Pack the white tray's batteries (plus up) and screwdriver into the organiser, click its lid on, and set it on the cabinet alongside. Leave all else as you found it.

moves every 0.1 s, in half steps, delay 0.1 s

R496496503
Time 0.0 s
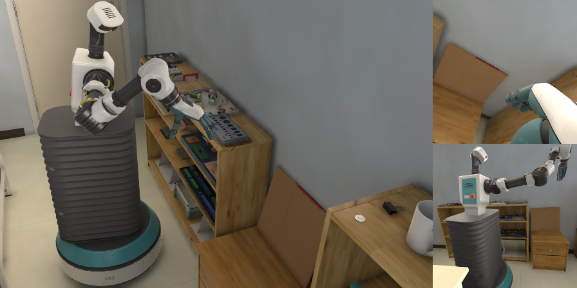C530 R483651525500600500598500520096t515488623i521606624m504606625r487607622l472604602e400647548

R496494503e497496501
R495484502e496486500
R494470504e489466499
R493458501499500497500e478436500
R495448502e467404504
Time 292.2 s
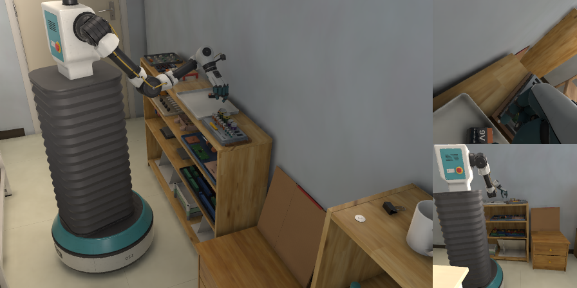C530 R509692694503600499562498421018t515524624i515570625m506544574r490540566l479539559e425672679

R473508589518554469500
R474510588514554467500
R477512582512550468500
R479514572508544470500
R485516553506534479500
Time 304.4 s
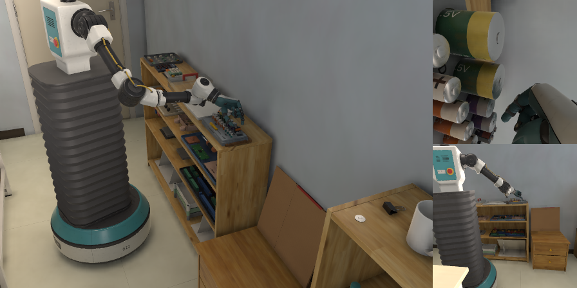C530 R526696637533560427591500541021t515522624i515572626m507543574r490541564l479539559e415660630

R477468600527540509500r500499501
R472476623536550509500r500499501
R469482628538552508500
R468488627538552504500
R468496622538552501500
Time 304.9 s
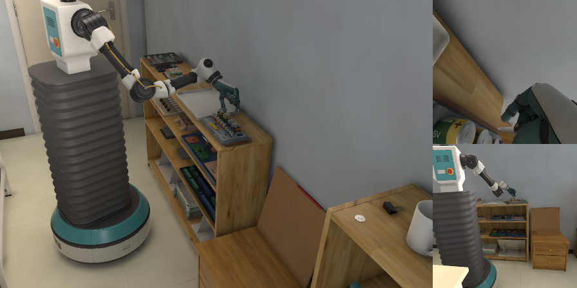C530 R520691663504579439600500507021t515522624i515572626m507543574r490540566l479539559e422668654

R468504618537552498500
R467516611534550495500
R470526590528540494500
R480534557518526496500
R489528526510512498500
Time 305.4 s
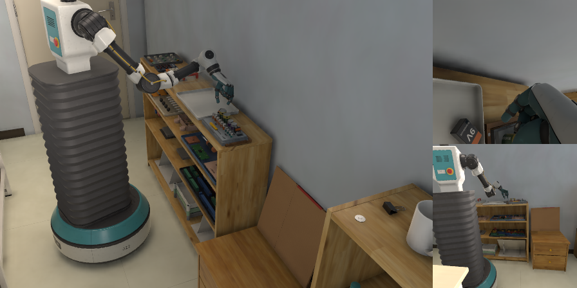C530 R512695690488593465595500469021t515522624i515572626m507543574r490540566l479539559e424670681

R496514509504504497500
hold
hold
hold
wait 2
R496496498
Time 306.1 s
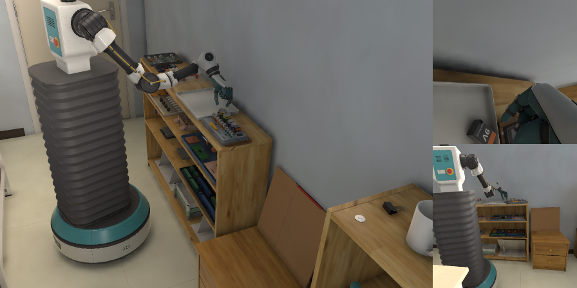C530 R512698692488594468594500465021t515522624i515572626m507543574r490540566l479539559e423670684

hold
hold
hold
R495516497
R493538496
R493550496
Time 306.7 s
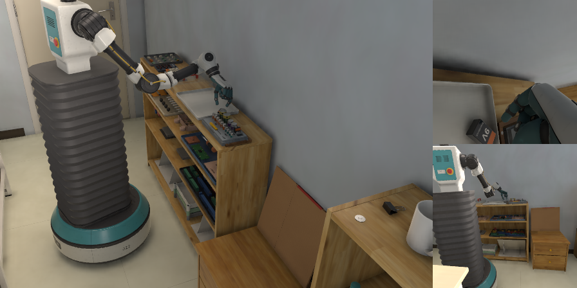C530 R512698692488594468594500465021t515522624i515572626m507543574r490540566l479539559e423670684

R495542497
R496524498
hold
hold
hold
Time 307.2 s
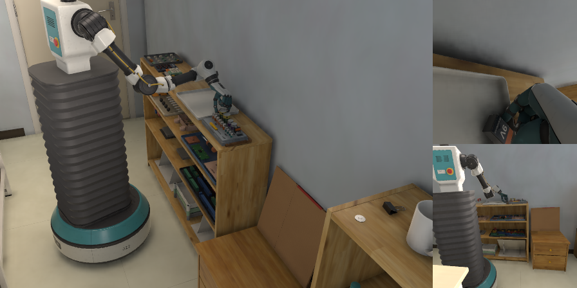C530 R511708691488594468594500465020t515522624i515572626m507543574r490540566l479539559e420672683

R497496501t500504500i500494500
hold
Rt500504500i500494500
Rt500504500i500494500
Ri500494500
Rt500501500
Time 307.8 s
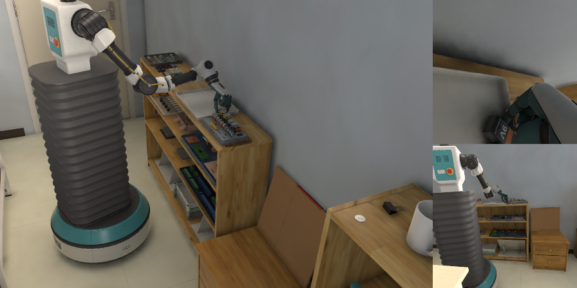C530 R511708691488594468594500465014t515526624i515567626m507543574r490540566l479539559e420672683

Rt500505499i501493498r500500499
Rt501512497i502487496m500500497r500500497l500501498
Rt502518495i503483494l501500497
Rt501512497i502489497m500500497r500500497
R495488502t501507498i501494498m500500497r500500497l501500497
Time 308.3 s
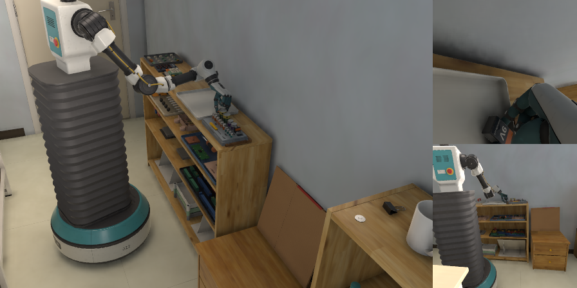C530 R511708691488594468594500465012t515526624i515563626m507543573r490540564l479539558e420672683

R494470504m500500497r500500497
R485468513m500500497r500500497l500500498
R471482526m500500497r500500497l500500498
R467506530
R477518520m500500497r500501498l500501498
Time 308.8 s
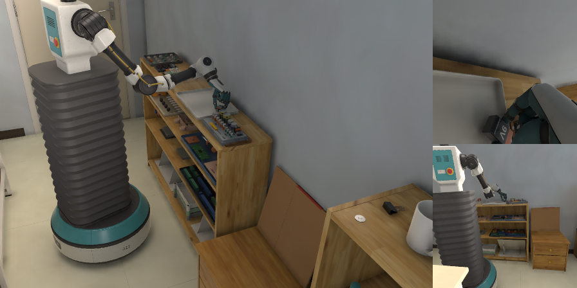C530 R509704693488594468594500466012t515527624i515564625m507543568r490540560l479539554e419673684

R490518506
R497510501
Rt500507499m500501498r499501499l500501499
R498496499
hold
